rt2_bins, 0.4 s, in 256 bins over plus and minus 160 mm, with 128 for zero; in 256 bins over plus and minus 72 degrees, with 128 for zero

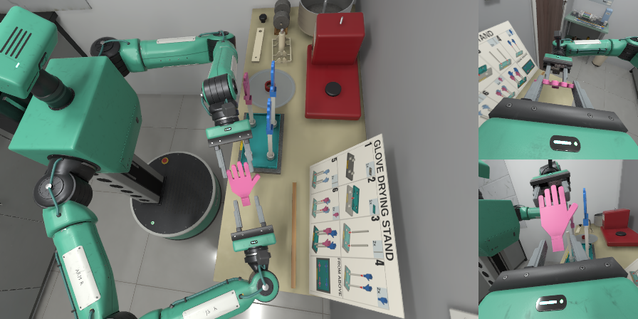R 584 -244 1067, -25 97 9, 97 25 0, 48. L 567 -181 1154, 22 -86 -45, -97 -24 -1, 58. Base. Camera 662 -399 1739, -15 39 -91, 99 7 -13

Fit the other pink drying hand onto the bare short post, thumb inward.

0 134 104 126 128 128 128 144 124 151 136 134 135 137 144 128 128 128
